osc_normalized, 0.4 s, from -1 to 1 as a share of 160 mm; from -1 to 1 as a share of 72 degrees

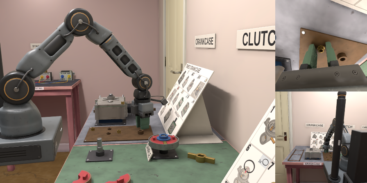R 522 81 17, 0 0 -100, 31 -95 0, 25. Base. Camera 315 -974 354, 17 97 -17, 98 -18 -2

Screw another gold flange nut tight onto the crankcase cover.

[0.000, 0.000, -0.004, 0.000, 0.000, 0.000, 0.85, 0.000, 0.000, 0.000]
